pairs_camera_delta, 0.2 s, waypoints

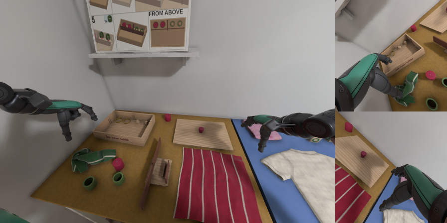R 346 100 458, 2 74 67, -2 -67 74, 96, tips 15 -12 123, 21 106 124, 4 106 125, -13 107 122, -28 104 102. L -319 56 419, 4 81 58, -25 57 -78, 95, tips 15 9 124, 24 -99 125, 6 -103 125, -10 -40 67, -21 -39 60. Base. Head 14 26. Camera 492, -4 -81 -58

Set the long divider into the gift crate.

R: position x=+0 y=+0 z=+0 thumb thumb_x=+0 thumb_y=+0 thumb_z=+0 index index_x=+0 index_y=+0 index_z=+0 ring ring_x=+0 ring_y=+0 ring_z=+0 little little_x=+0 little_y=+0 little_z=+0 | L: position x=+18 y=+10 z=+0 rotation rx=+0.2 ry=+4.9 rz=+3.5 grip=-21 thumb thumb_x=+0 thumb_y=-12 thumb_z=+1 index index_x=+0 index_y=+12 index_z=+0 middle middle_x=+0 middle_y=+12 middle_z=+0 ring ring_x=+0 ring_y=+0 ring_z=-1 little little_x=+0 little_y=+0 little_z=-1
